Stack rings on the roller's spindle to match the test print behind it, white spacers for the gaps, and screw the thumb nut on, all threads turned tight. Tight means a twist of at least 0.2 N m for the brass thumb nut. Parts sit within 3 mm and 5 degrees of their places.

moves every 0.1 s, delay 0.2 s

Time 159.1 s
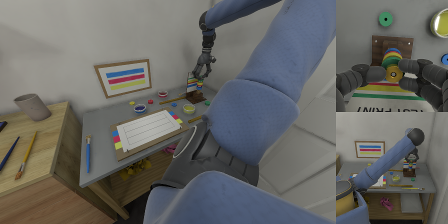C538 R563578459500600500412500453017t500480657i515518660m485522660e599464355 E437537

R499499500500508500500
R499499500500508499500
R499499500500508499500
R499499499500498500500
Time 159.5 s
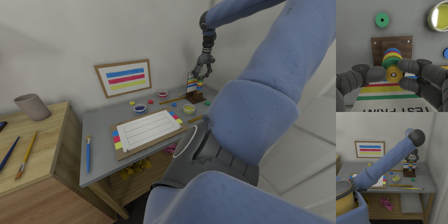C538 R563578459500600500408500462017t500480657i515518660m485522660e600465355 E437537

hold
hold
R500499499500500500500i500489493m500482491
hold
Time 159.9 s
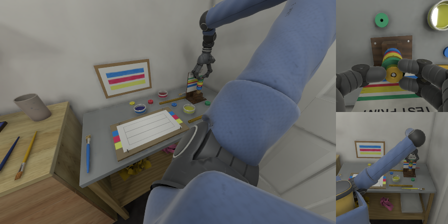C538 R563578459500600500408500461017t500480657i515518660m485522660e600465355 E437537

R500498499t500509495i500494496m500490495
Rt500501500i500499500m500499500
Rt500499500i500501500m500501500
Rt500497500i500503500m500503500
R500494499t500496500i500504500m500504500
R500487499t500495501i500507500m500505500
